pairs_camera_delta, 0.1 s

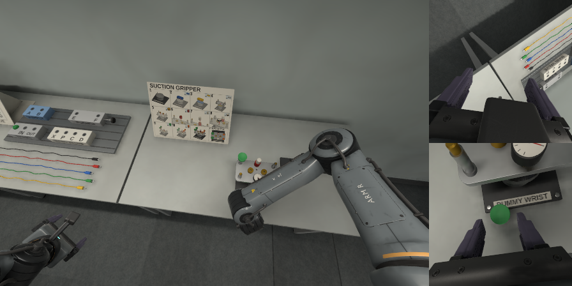R 128 242 761, 7 -2 100, 99 11 -6, 56. L -454 274 541, -32 13 94, -64 -76 -12, 94. Base. Camera 849, 0 -49 -87

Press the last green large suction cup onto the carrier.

R: position x=+0 y=+1 z=+3 rotation rx=-0.5 ry=+0.0 rz=+0.0 | L: position x=+0 y=+0 z=+0 | base forward=+0 left=+0 turn_left=+0.0
